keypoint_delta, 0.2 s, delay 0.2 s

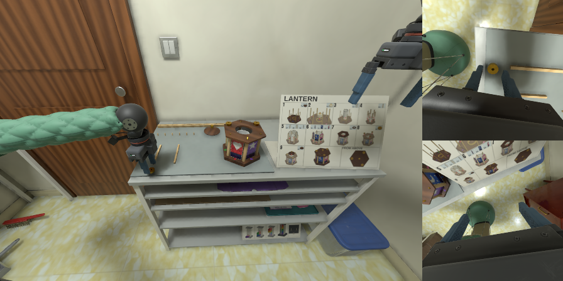R 432 126 351, 0 100 0, 99 0 -16, 110. L -241 404 390, 0 100 0, 11 0 99, 42. Base. Camera 447, 0 59 81, 100 0 0

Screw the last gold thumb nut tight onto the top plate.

R500500500500499500500500500 L500505501
